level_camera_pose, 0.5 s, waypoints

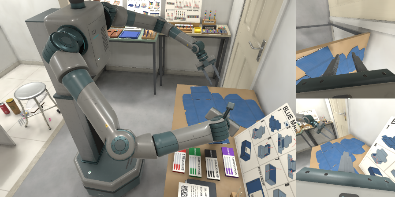R 347 633 635, 47 46 75, 74 27 -62, 0. L 431 738 1062, 47 76 -46, 85 -53 -1, 51. Base. Camera 1590, -2 64 77, 100 4 0
R587658409547546575574527438000 L608684516547576454585447499051 B500500500

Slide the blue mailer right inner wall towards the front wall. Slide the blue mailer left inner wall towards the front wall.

R599683414524585547597482483000
